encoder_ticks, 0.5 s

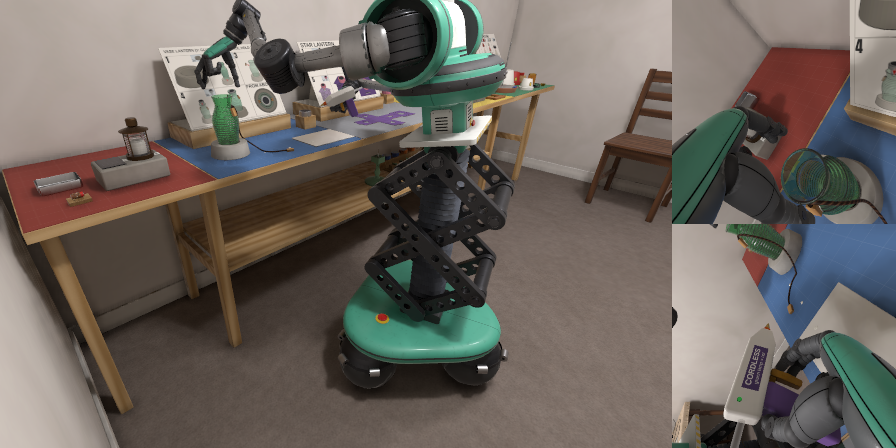R joints 31 45 -12 76 118 -103 20, 424 -247 889, -71 70 -4, 64 63 -45, 49, tips 15 15 124, 24 79 126, 7 79 126, -10 41 62, -21 39 56. L joints 85 13 -52 67 22 -105 70, 676 136 986, 0 0 -100, -76 -66 0, 88, tips 15 5 125, 24 -99 126, 7 -98 126, -10 -40 66, -21 -40 59. Torso joints 204. Base. Camera -222 1031 1151, 42 -77 -49, -88 -47 0
2406,2556,1914,2911,3396,870,2275,49,15,15,124,24,79,126,7,79,126,-10,41,62,-21,39,56,3011,2199,1458,2813,2299,853,2846,88,15,5,125,24,-99,126,7,-98,126,-10,-40,66,-21,-40,59,204,0,0,2048

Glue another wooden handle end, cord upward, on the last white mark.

2406,2556,1915,2912,3397,870,2276,34,16,21,124,23,75,126,7,76,125,-10,41,61,-21,39,57,2969,2212,1435,2821,2301,895,2877,78,15,-3,125,24,-94,125,6,-93,126,-10,-40,66,-21,-40,59,204,0,0,2048
